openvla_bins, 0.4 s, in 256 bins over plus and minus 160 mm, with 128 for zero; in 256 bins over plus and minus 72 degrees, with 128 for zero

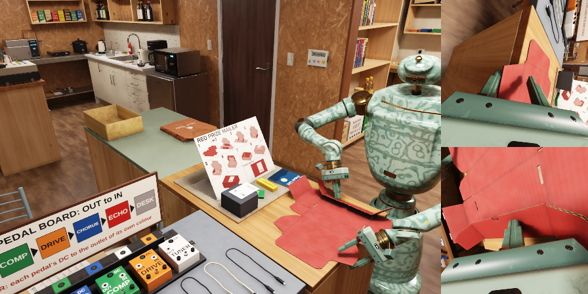R 519 217 1367, 7 99 -15, -58 16 80, 0. L 442 384 1075, -77 55 34, -51 -84 18, 55. Base. Camera 814, -2 -91 -42

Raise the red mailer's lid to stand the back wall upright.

128 128 128 128 128 128 1 132 96 118 128 122 153 127 128 128 128
